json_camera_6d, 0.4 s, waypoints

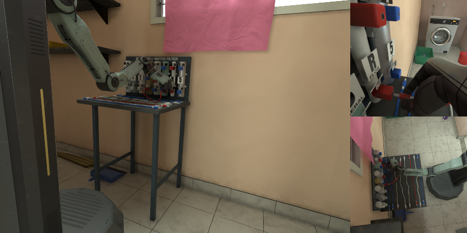R -56 -186 1360, 22 75 62, 86 15 -48, 0, tips 19 42 148, 22 69 150, 8 54 76, -14 52 67. Base. Camera 887, 5 -98 -20
{"arm": {"position": [-0.056, -0.186, 1.360], "rotation": [0.454, -0.643, 0.616, 0.864, 0.148, -0.482], "gripper": 0.000, "thumb": [0.019, 0.042, 0.148], "index": [0.022, 0.069, 0.150], "middle": [0.008, 0.054, 0.076], "ring": [-0.014, 0.052, 0.067]}, "base": [0.000, 0.000, 0.000]}

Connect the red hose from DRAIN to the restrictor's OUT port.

{"arm": {"position": [-0.053, -0.188, 1.368], "rotation": [0.452, -0.644, 0.617, 0.865, 0.147, -0.480], "gripper": 0.000, "thumb": [0.022, 0.060, 0.142], "index": [0.024, 0.052, 0.144], "middle": [0.008, 0.054, 0.076], "ring": [-0.014, 0.052, 0.067]}, "base": [0.000, 0.000, 0.000]}
